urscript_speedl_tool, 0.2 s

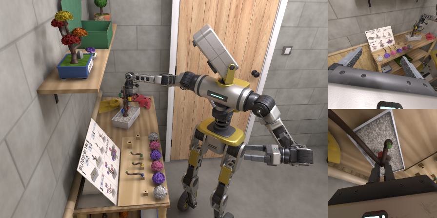R -254 891 1561, -11 97 -23, 89 -1 -46, 14. L 372 650 747, -93 19 32, 36 31 88, 110. Base. Camera 1034, 2 51 86, 100 -3 0

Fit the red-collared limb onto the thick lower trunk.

speedl(in_tool([0.006, 0.003, 0.021, 0.00, 0.00, 0.00]), a=5) # right
rq_move(255) # right
speedl(in_tool([0.000, 0.000, 0.000, 0.00, 0.00, 0.00]), a=5) # left
rq_move(0) # left
set_base([0.000, 0.000, 0.00])
